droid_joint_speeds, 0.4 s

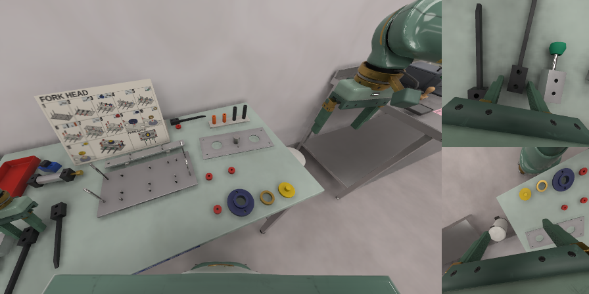R joints 120 61 -102 107 143 -117 77, 439 -314 293, 0 0 -100, -14 99 0, 110. L joints -9 59 20 78 108 -133 50, 240 618 19, -30 -10 -95, -36 93 1, 48. Torso joints 372. Base. Head 0 49. Camera 132 0 556, 66 0 -75, 0 -100 0

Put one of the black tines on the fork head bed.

[0.00, 0.00, 0.00, 0.00, 0.00, 0.00, 0.00, 0.00, 0.02, 0.00, -0.01, -0.01, -0.01, 0.00, -0.01, 1.00, 0.000, 0.000, 0.000, 0.000, 0.00, 0.00]
